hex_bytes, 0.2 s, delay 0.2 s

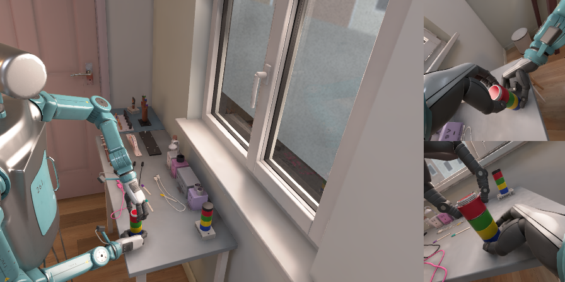R -200 966 943, -5 37 93, 100 0 5, 24, tips 14 20 124, 14 73 125, 6 45 63. L -202 877 944, 0 100 1, -77 0 64, 37, tips 16 -20 124, 24 -72 126, 6 -73 126. Base. Camera 980, 5 49 87, 99 -11 0

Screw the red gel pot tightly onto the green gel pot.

800800800800800800E808008008008008008008008008007F080F7FF7E77EDA99C44800800800800800800800800800800800800
